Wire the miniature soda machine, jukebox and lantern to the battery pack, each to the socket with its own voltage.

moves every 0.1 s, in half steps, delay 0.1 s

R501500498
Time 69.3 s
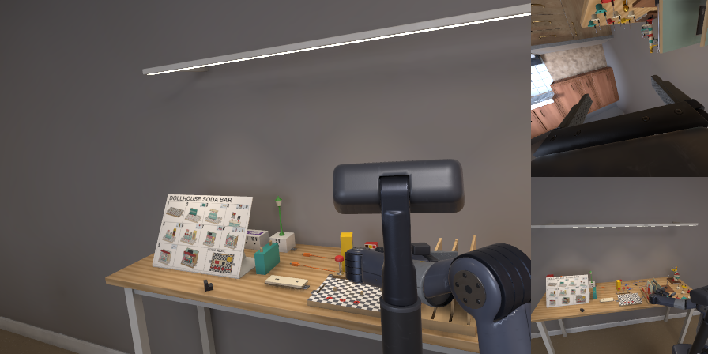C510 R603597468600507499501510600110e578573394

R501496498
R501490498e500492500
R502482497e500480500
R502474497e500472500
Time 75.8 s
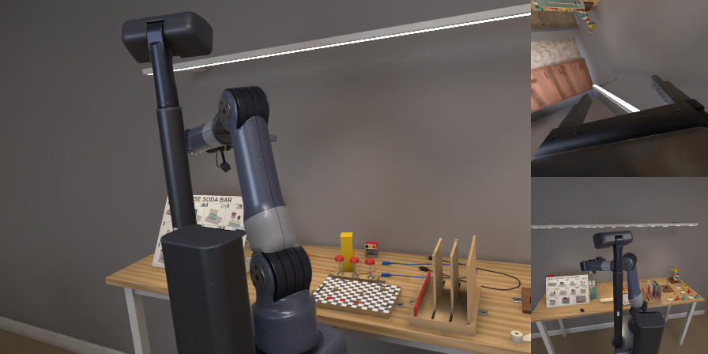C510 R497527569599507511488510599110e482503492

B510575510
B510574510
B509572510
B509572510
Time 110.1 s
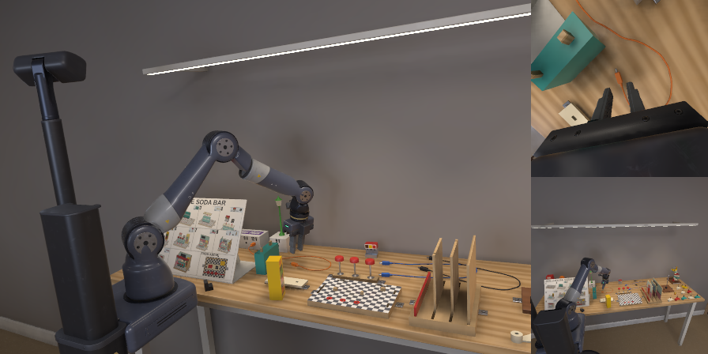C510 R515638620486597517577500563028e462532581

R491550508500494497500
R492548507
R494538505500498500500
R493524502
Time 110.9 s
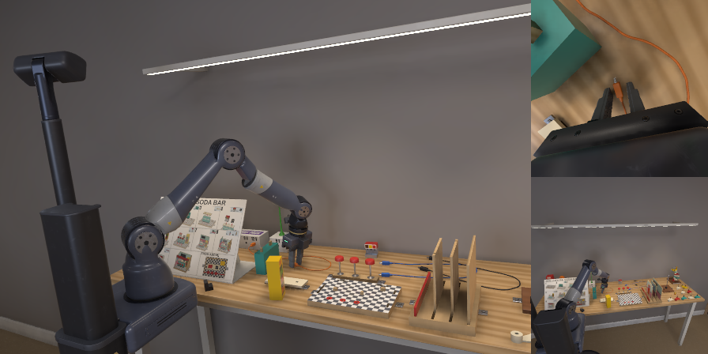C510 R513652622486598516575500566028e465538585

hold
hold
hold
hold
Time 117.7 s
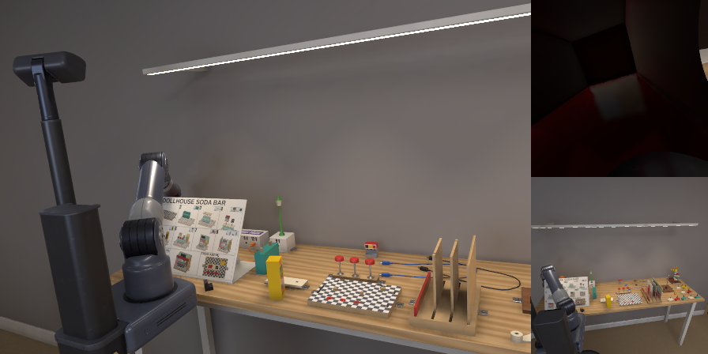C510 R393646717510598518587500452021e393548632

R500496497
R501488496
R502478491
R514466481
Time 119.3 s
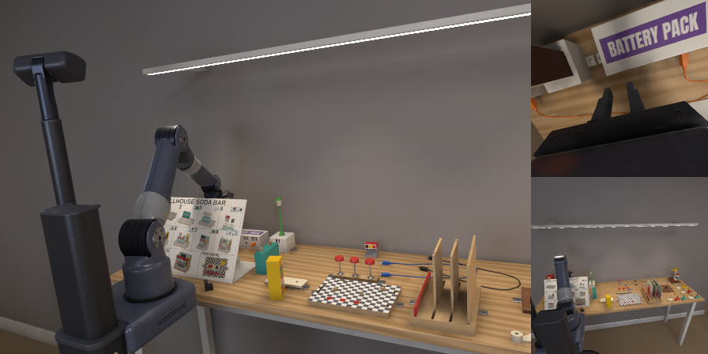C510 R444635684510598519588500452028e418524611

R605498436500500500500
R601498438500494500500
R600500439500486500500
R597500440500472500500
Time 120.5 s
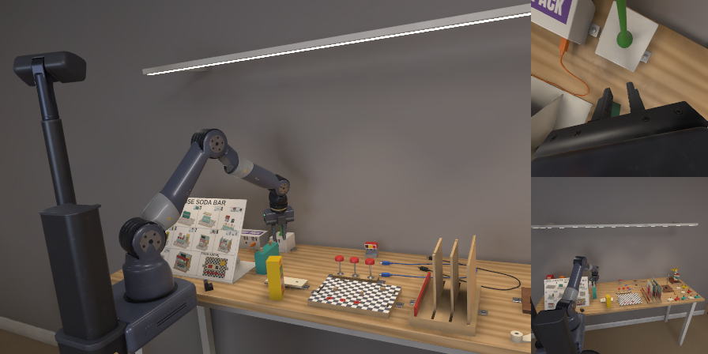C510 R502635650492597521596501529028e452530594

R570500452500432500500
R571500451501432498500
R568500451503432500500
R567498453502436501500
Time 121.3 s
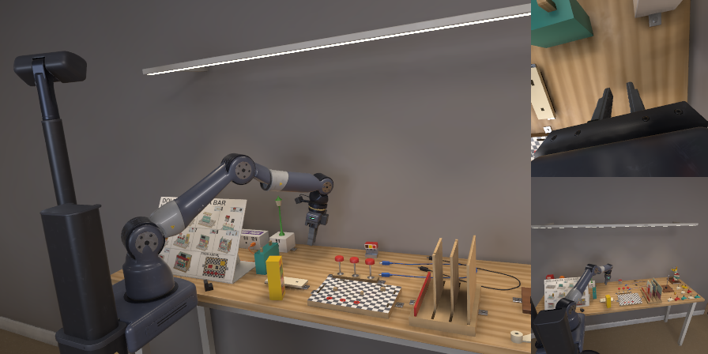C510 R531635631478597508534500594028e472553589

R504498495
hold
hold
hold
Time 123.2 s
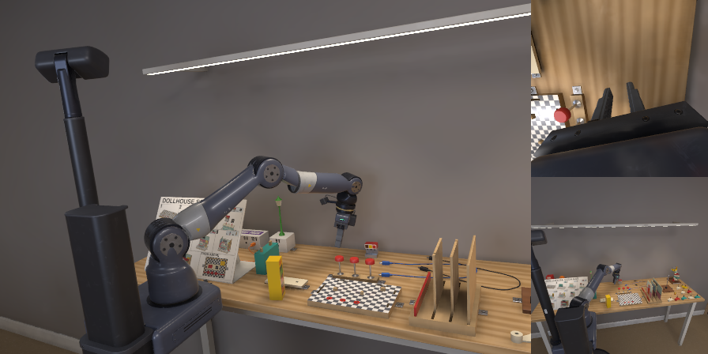C510 R557635617477597506528500596028e498555577

B502439499
B502443499
B501449499
B501459500
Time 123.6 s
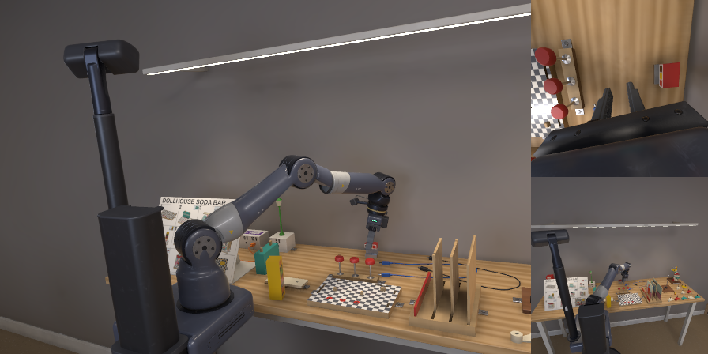C510 R581635605477597507528500596028e522555565

B501470500
B501482500
hold
hold
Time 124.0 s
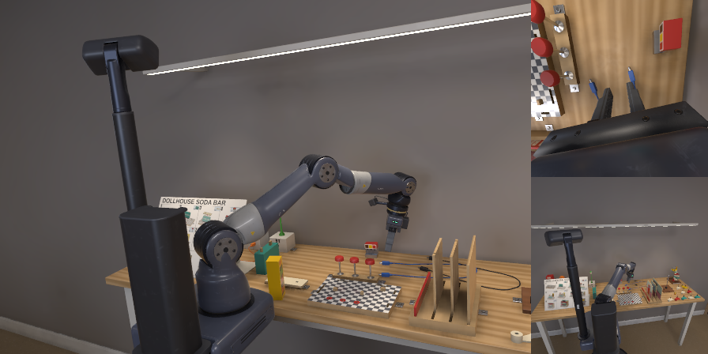C510 R594635598477597507528500596028e534555558

R500500507 B500500500
R506502515
R511506523
R509504529
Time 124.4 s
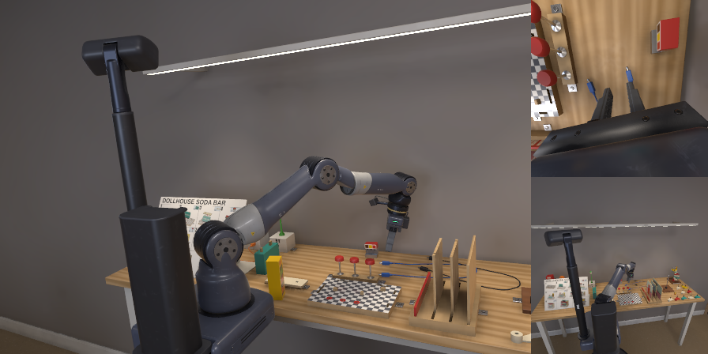C510 R595636600477597506528500596028e535557559

R507506525501498498500
R504504518
R501502508
hold
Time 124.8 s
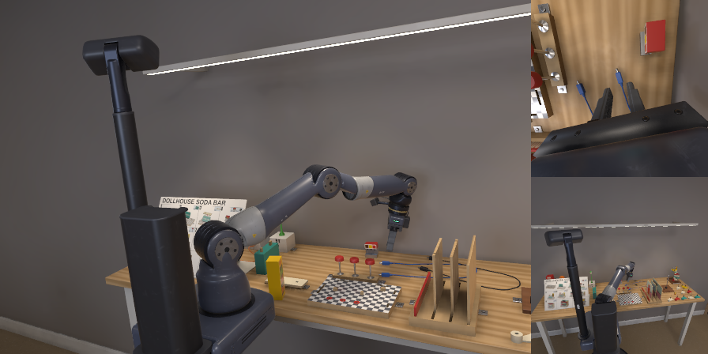C510 R596637605478597507527500596028e536564562

hold
hold
hold
R496508499
R493522500
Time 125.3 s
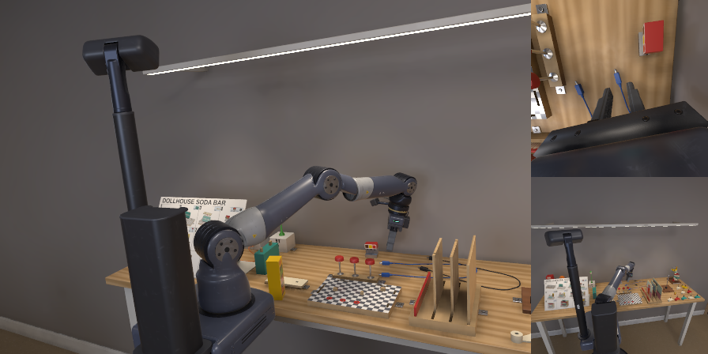C510 R597637606478597507528500596028e537565562

R488538499
R486550499
R486548499
R488540499
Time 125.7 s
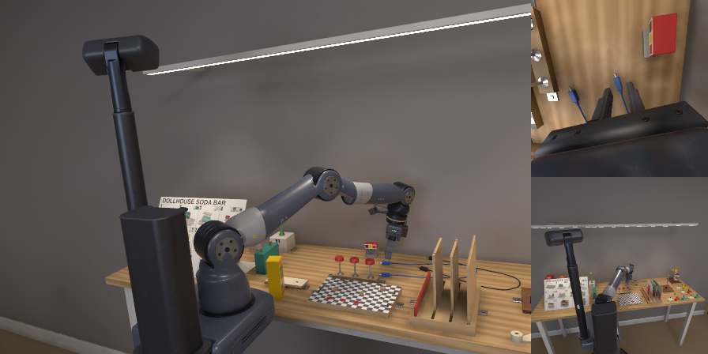C510 R594647606478597507528500596028e536565563

R491524498
R493512500498500499500
R496504499
R498500499500500500500
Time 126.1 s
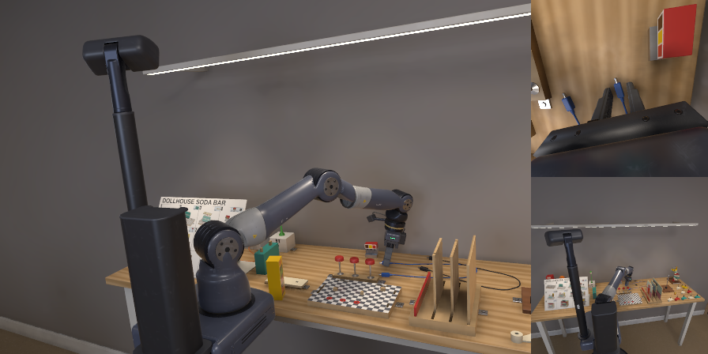C510 R593652606478597506527500596028e536566563

hold
R500498500500500500472
hold
hold
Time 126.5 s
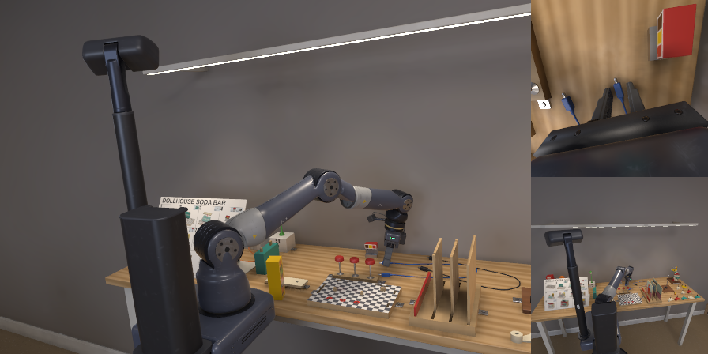C510 R593652606478597506527500596024e537567564

hold
hold
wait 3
R497490498
R495478496500504500500
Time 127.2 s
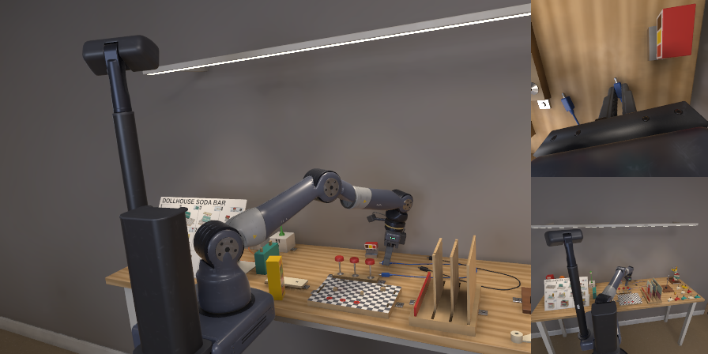C510 R593652606478597506527500596011e537567564

R488456496500516500500
R476436495500528500500
R460420490500538500500
R444412486500546500500
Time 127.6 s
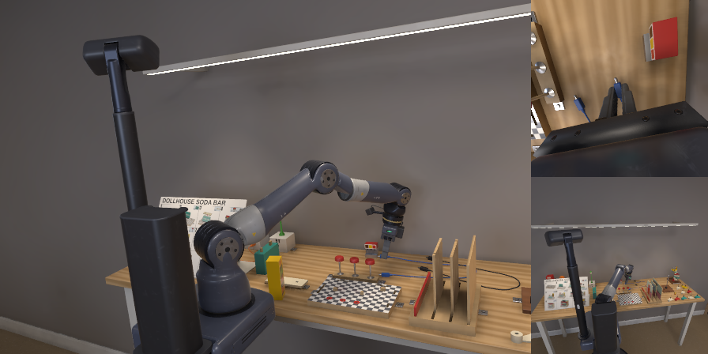C510 R591643605479597509538500592011e534557562

R431414482500552500500
R425422480500552500500
R423434480499548502500
R427446481499544502500
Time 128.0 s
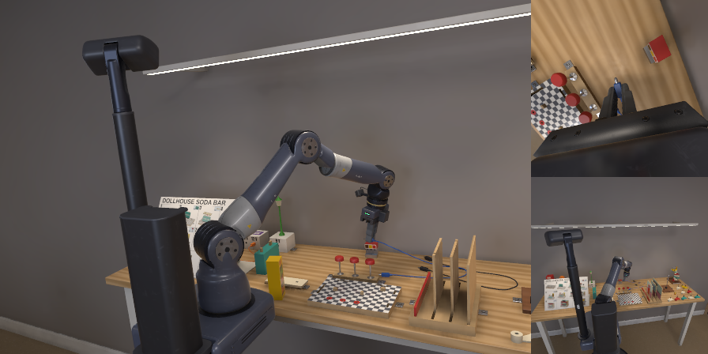C510 R577626602484597516569499572011e520532555

R443462483499534502500
R462480487499520502500
R482492494500508500500
R494496498500502500500
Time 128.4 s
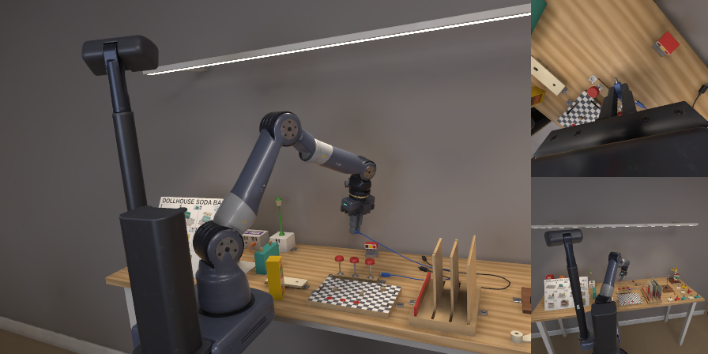C510 R565617598488597520585500552011e509520550

hold
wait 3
R500500497
hold
hold
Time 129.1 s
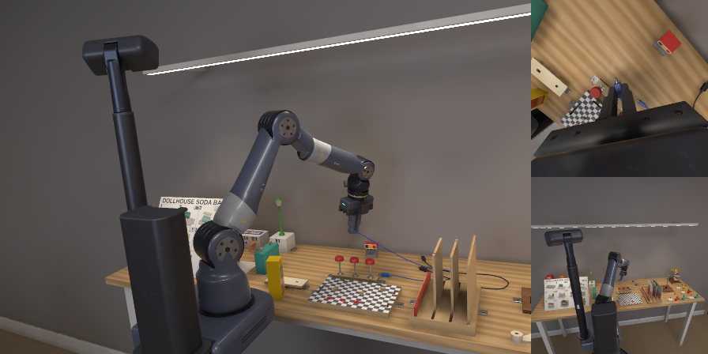C510 R564617598488597520586500552011e508519549

hold
B500503500
B500513500
B500527500
B500540500
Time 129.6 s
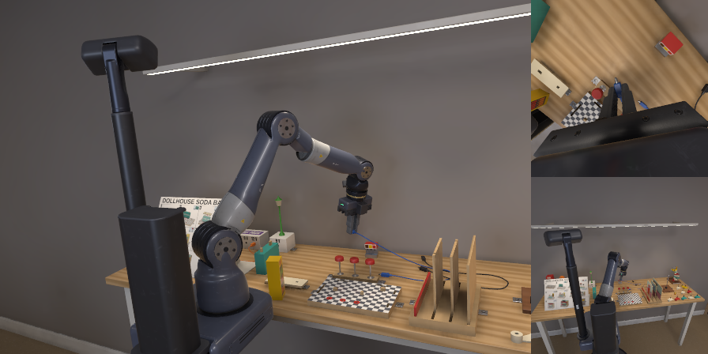C510 R562617599487597520586501552011e506519550

B499550501
B499558501
B499561501
B500560500
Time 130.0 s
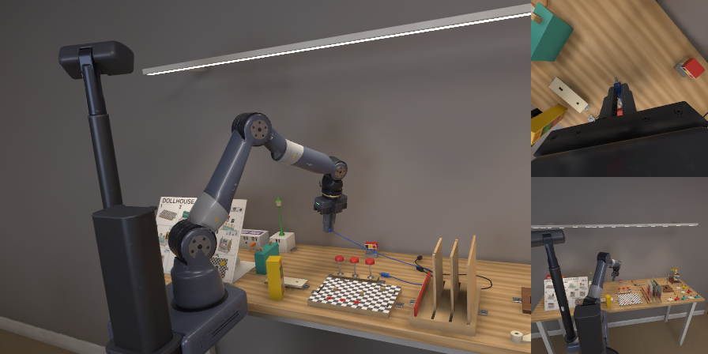C510 R541617610488597520586500552011e488519560

B500556500
B500548500
B499539501
B499526501
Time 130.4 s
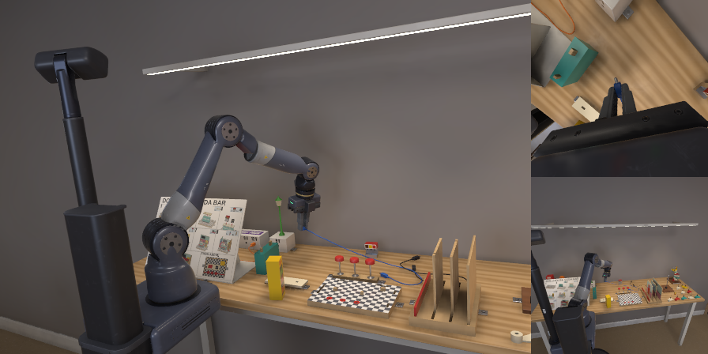C510 R521617622488597519586500552011e467519572

B500512500
hold
hold
hold
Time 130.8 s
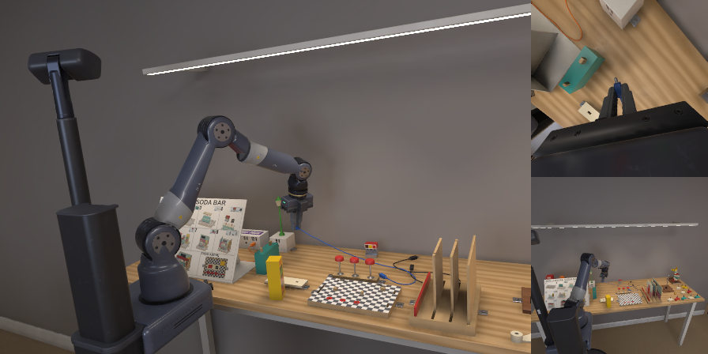C510 R517617624488597520586500552011e460519575

hold
hold
hold
R490490507
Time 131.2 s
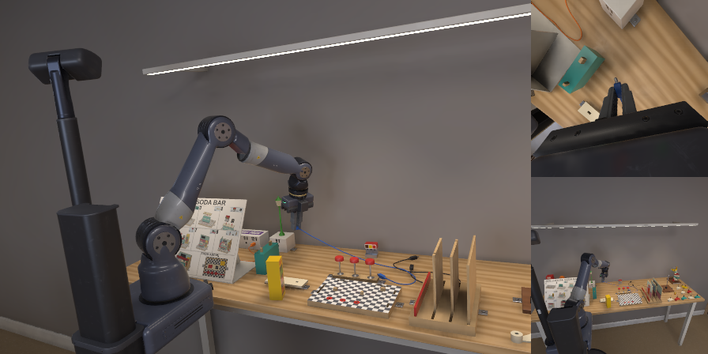C510 R517617624488597520586500552011e461519575

R476480519
R454468538
R440458555
R432456569
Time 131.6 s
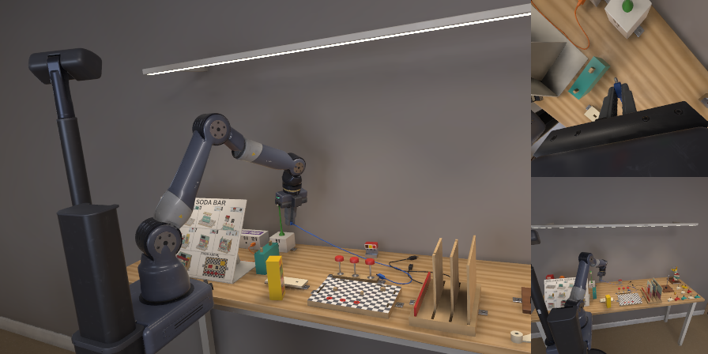C510 R510612630488597520586500552011e457517576

R431460580
R432470589
R435480594
R440488598
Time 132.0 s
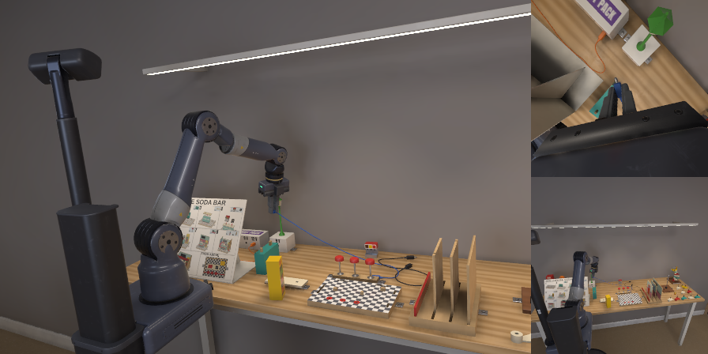C510 R495605648488597519586500552011e448515581

R443494600
R446498600500504500500
R443498600500512500500
R435498591501522498500
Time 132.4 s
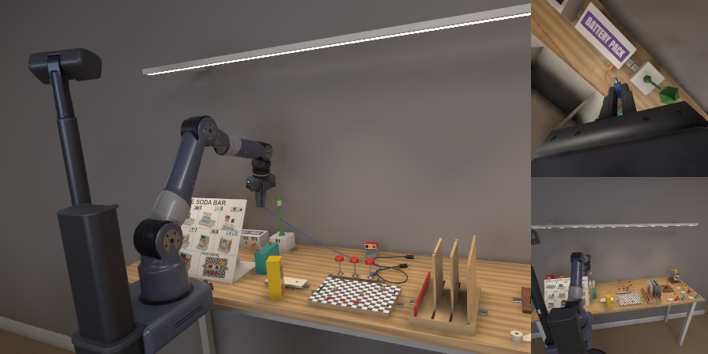C510 R483604670488597519587501550011e445519591

R427498578503530500500
R416506560503538500500
R409520542500544500500
R405538527500544500500
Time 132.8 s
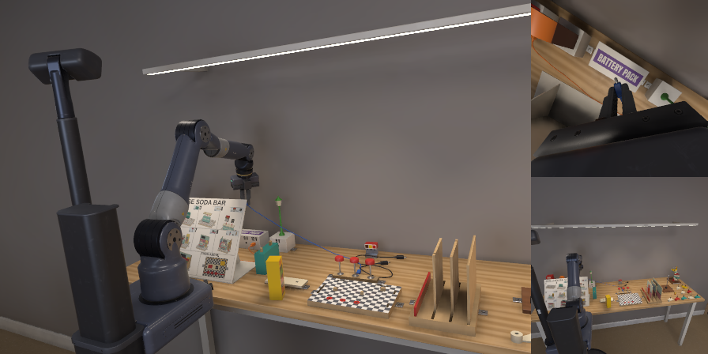C510 R466605686494597522596500527011e438521599

R407556518500544500500
R412566512500544500500
R414572511500546500500
R418572509501544498500
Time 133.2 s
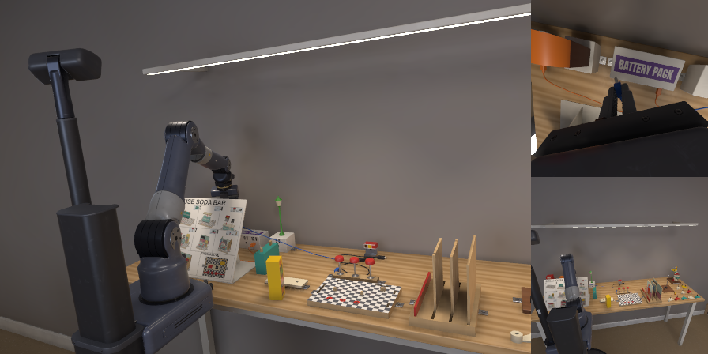C510 R446618690502597522600500494011e428522604

R421574506501544498500
R423572500502542501500
R429566495502540501500
R446546492502530501500
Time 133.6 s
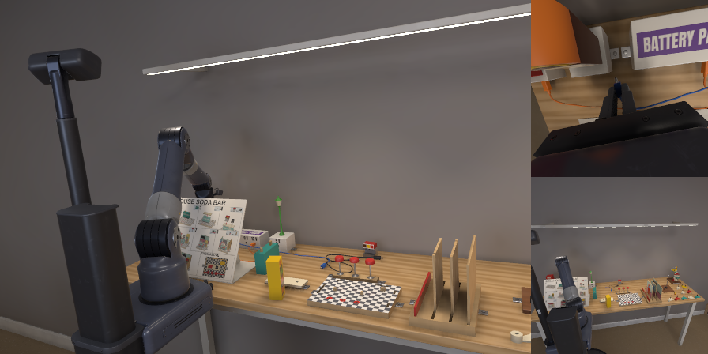C510 R429634692509597521593500463011e419526611

R467526491500518500500
R486512492500510500500
hold
hold
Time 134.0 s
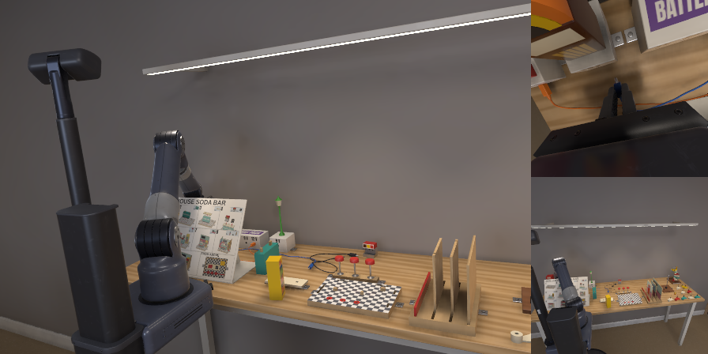C510 R422640690512597520587500452011e414529614

hold
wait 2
R502496497
hold
hold
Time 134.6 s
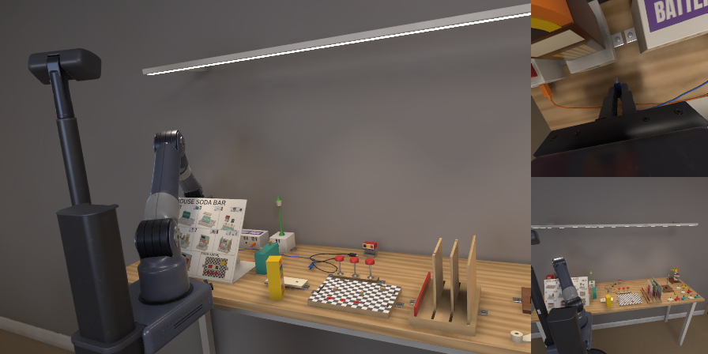C510 R422640690511597520587500452011e414529613

hold
R495502504
R486506509
R477514518
R476520522
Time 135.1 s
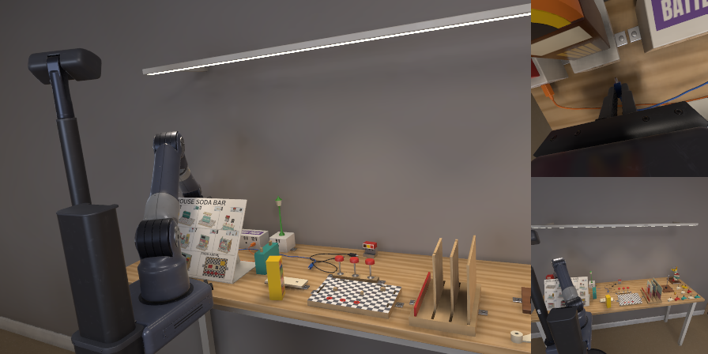C510 R420641692511597520587500452011e413530614

R486524522
R497520518
R505510514
R508502513
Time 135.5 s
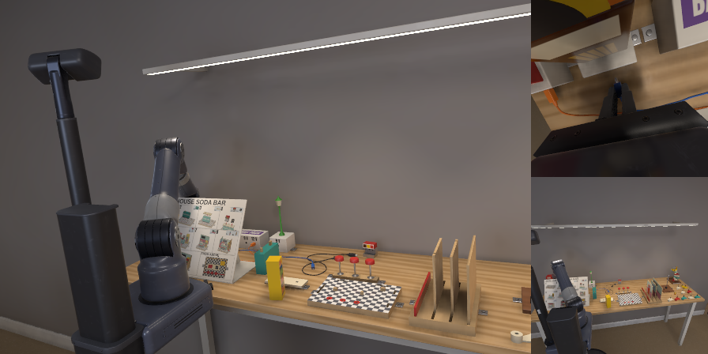C510 R418646697511597520588500452011e412535619

R509500514
R511498516
R513498517
R513498517
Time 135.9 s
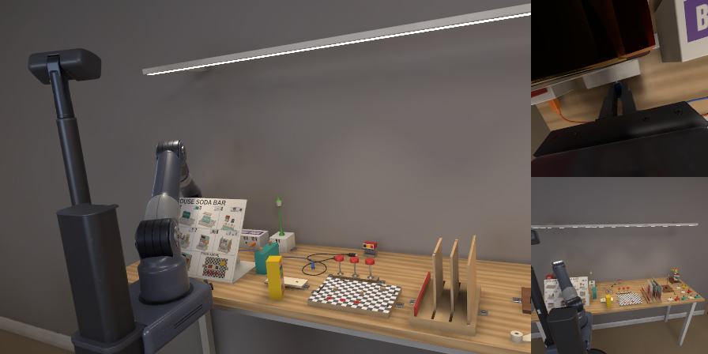C510 R419646700511597520588500452011e413538621

R513498517
R510498513
R509498512
hold
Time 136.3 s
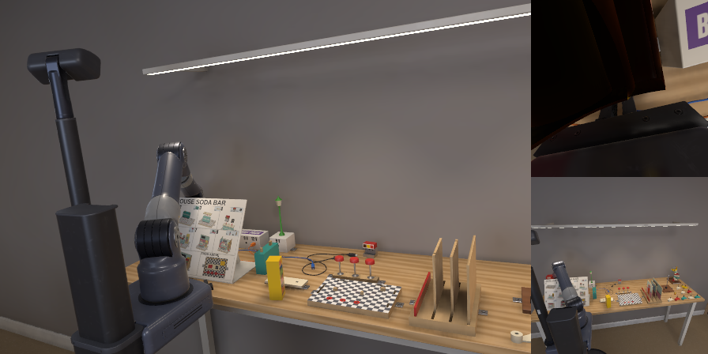C510 R420646702511598519587500452011e413540622

hold
R505498504
R501498498503500500517
R501498496
hold
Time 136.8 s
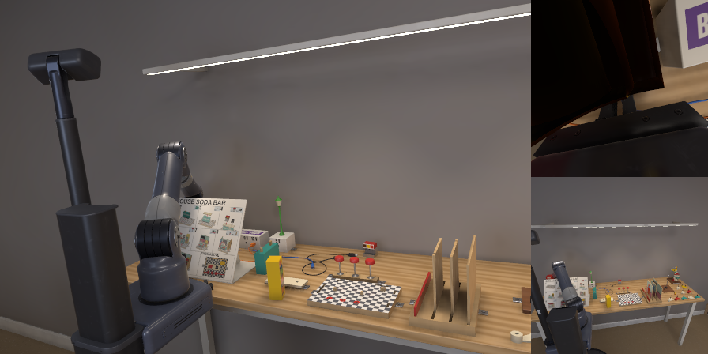C510 R420646702511597520587500452015e413540622

hold
hold
R501490496
R502480491
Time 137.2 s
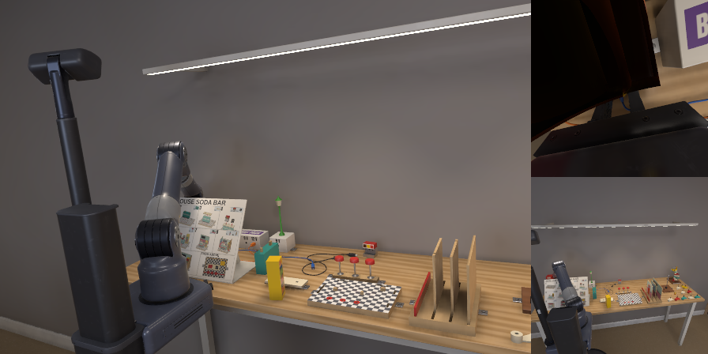C510 R420646702511597520587500452028e413539622

R514466478500506500500
R531458461500514500500
R556462444501522498500
R576472432501526498500
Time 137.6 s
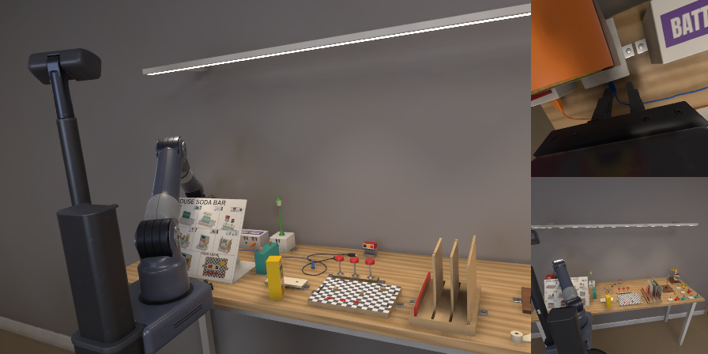C510 R423640697512597519585500447028e414534617

R590480425501530498500
R596486424500532500500
R596490427498532499500
R598492428500532497500
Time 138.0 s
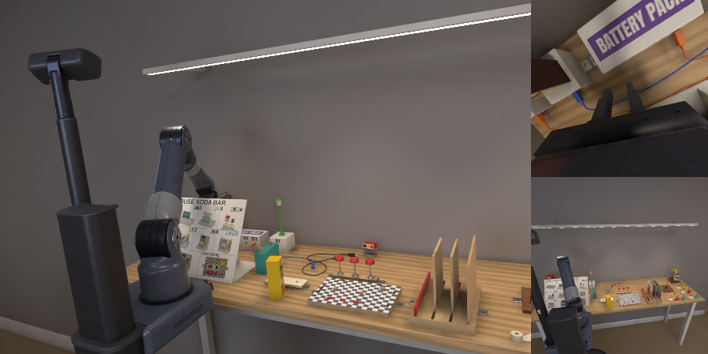C510 R442636682517597517572500430028e422525608

R601492428500532497500
R601494431500532497500
R603494435500532497500
R602496436501532498500
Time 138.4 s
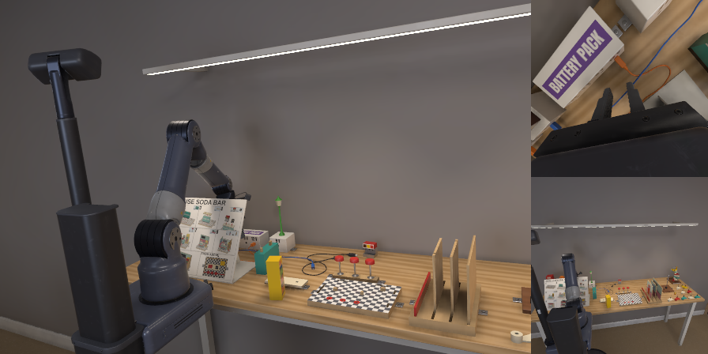C510 R464634668522597512553499415028e431521601

R605498439501532498500
R608498438500532497500
R606498444500532497500
R608498445500534497500
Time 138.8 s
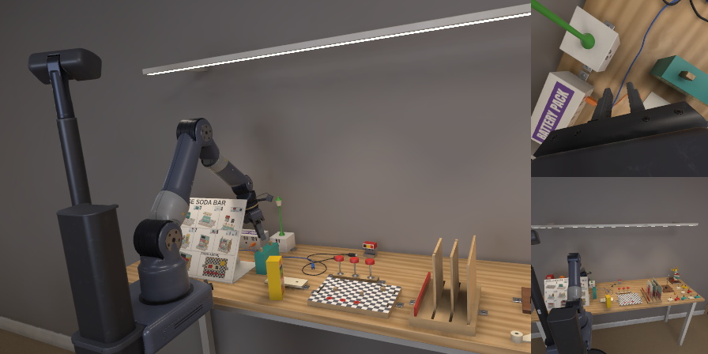C510 R487634655525597507531499405028e441520596

R608500448500532497500
R611498450500532497500
R611498450501532498500
R609498454501532498500
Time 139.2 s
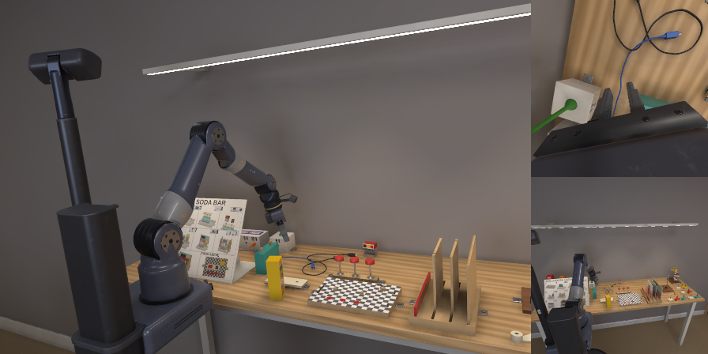C510 R511634643527596500506499400028e453524594

R611500458500532497500
R610500462500530497500
R613502469500530497500
R613504479500532497500
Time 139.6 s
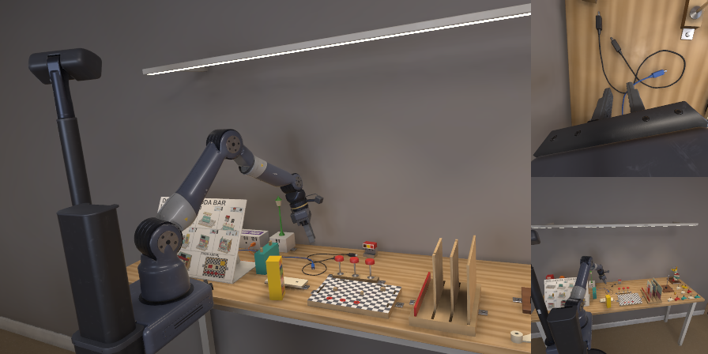C510 R535634634527596494483499402028e465532592

R607510497500530497500
R597514510500528497500
R567512517500520497500
R541508518501514498500
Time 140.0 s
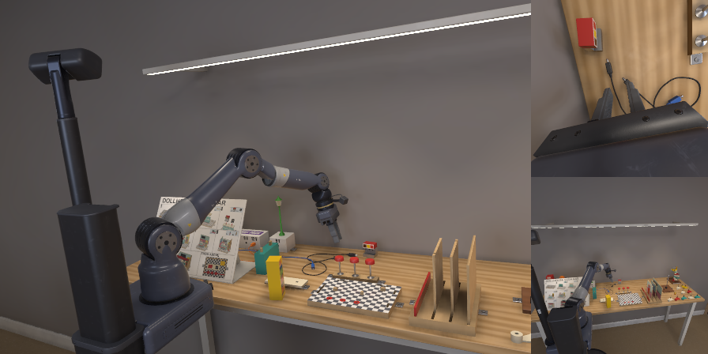C510 R559636633526596488461499408028e479551594

R519500511
hold
hold
hold
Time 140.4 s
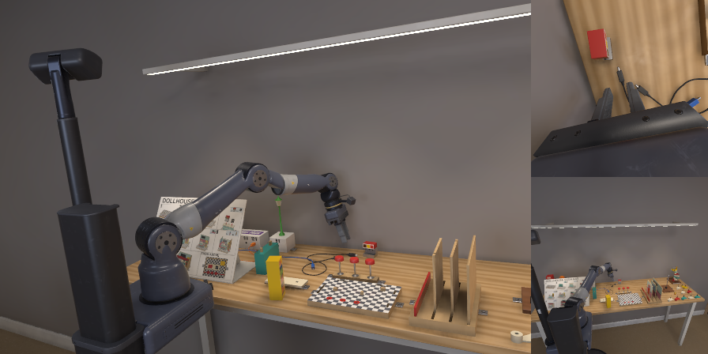C510 R564637636525596487455499411028e483561596

hold
hold
R497500500
R496500499
hold
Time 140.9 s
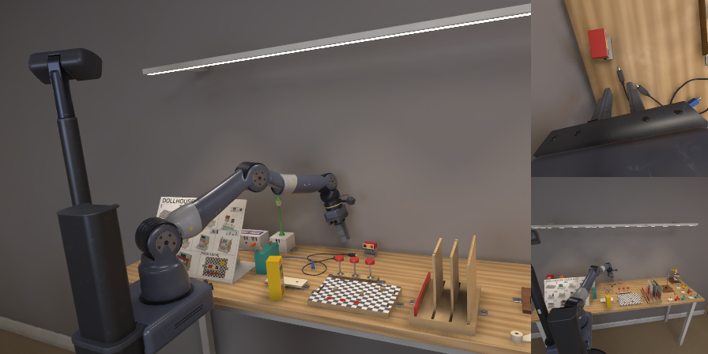C510 R564638636525596487455500411028e482561596

hold
R498498499
hold
R500504497
R502514494500502497500
R508528489500504497500
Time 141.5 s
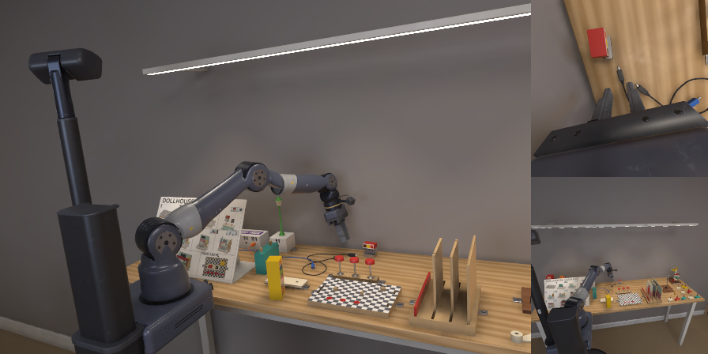C510 R564638636525596487455500411028e482561596

R512544487501504498500
R514550485
R511544488500502500500
R508530493
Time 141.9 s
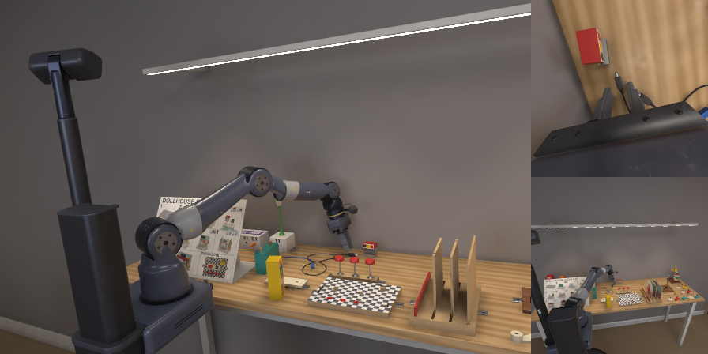C510 R567647633526596486453500412028e485566596

R504518495
R501506496
R500500497
hold
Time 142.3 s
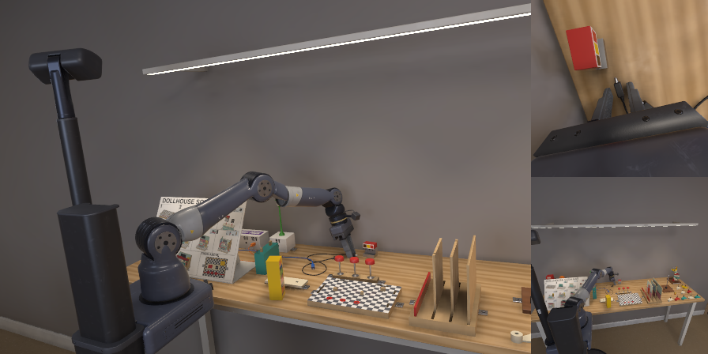C510 R568651633526596486452500412028e486570596

hold
R500500497500500500472
hold
hold
hold
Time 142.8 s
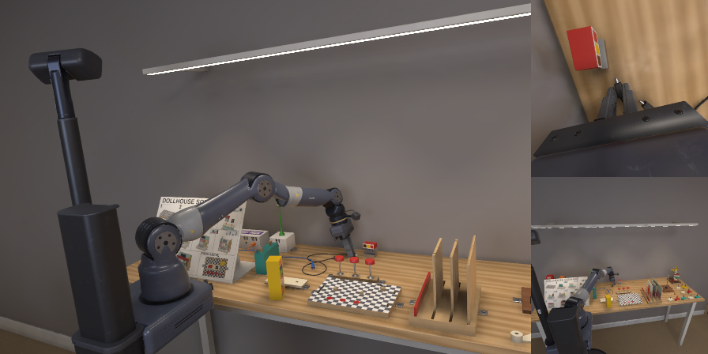C510 R568651633526596486452500412011e486570596

hold
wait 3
R496494499500498500500
R489484502500496500500
R470468510501486498500
